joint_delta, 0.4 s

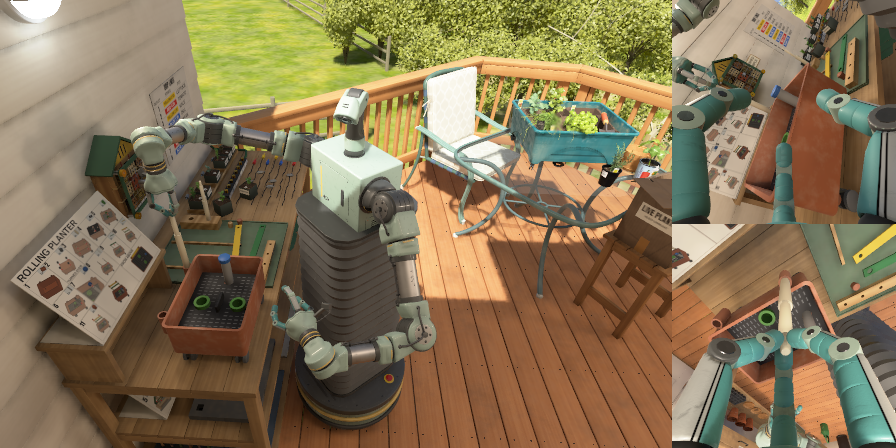R joints 108 34 -90 73 -124 130 2, 573 -244 1245, -1 2 -100, -99 15 1, 4, tips 0 -9 146, 10 6 146, -8 5 146. L joints 17 44 -20 98 -72 92 130, 391 155 1076, -11 -99 0, -86 10 -50, 67, tips 0 42 146, 36 -21 147, -36 -21 146. Torso joints 488. Base. Camera 752 900 1999, -47 -64 -61, -81 58 1

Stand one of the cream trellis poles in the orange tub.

R444514537534470483529508t500518489i477488484m523486483 L500500500499500500499501i500500500m500500500 B500500500
